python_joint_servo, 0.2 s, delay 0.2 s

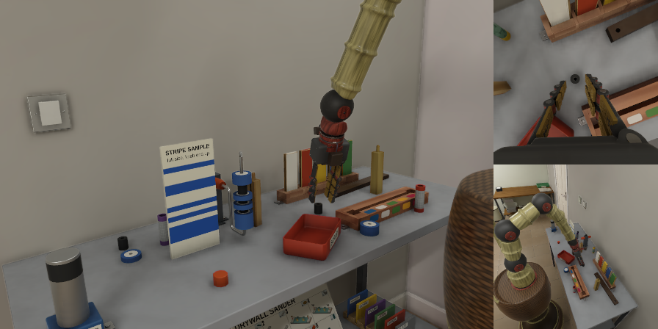R joints -10 7 49 100 -56 14 -90, 550 34 64, 29 -16 -94, -45 -89 1, 42. Torso joints 296. Camera -116 905 442, 72 -64 -25, -67 -74 -4
arm.servo_j([-0.173, 0.130, 0.848, 1.749, -0.970, 0.252, -1.578])
arm.gripper.move(0.042)
torso.move(0.296)

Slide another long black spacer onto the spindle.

arm.servo_j([-0.170, 0.138, 0.869, 1.722, -0.988, 0.249, -1.562])
